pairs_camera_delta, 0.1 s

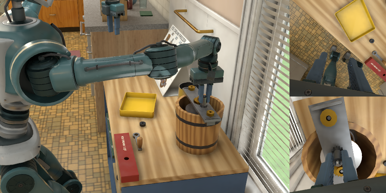R 221 9 1207, 0 89 46, -98 9 -18, 15. L -136 -291 1434, 0 88 47, 63 36 -69, 40. Base. Camera 786, 1 -89 -46

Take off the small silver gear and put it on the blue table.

R: position x=+0 y=-5 z=-2 grip=-15 | L: position x=+0 y=+0 z=+0
